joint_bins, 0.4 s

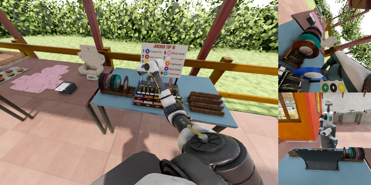R joints 38 31 86 43 -68 -46, 643 -415 232, 45 -24 -86, 76 61 23, 0, tips 14 41 124, 17 51 125, 6 45 62, -10 43 56, -22 42 51. Torso joints 355. Base. Head -32 43. Camera 78 -48 680, 60 -38 -70, -52 -85 1

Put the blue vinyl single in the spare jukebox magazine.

124 127 126 128 134 126 0 128 128 128 128 128 128 128 128 128 128 128 128 128 128 128 128 128 128 128 128 128
